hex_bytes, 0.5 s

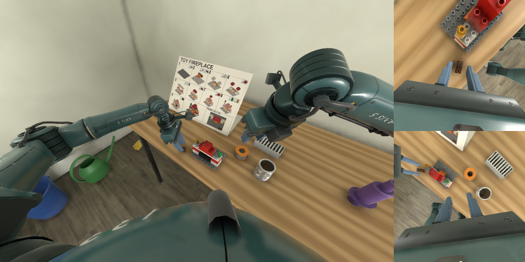R 155 280 256, -7 94 33, 98 0 21, 35. L -67 461 373, 31 95 -4, -13 0 -99, 34. Base. Camera 502, 0 71 71, 100 0 0

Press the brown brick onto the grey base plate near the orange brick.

800800800800800800AFB7C78018B8800800800B1D800800800
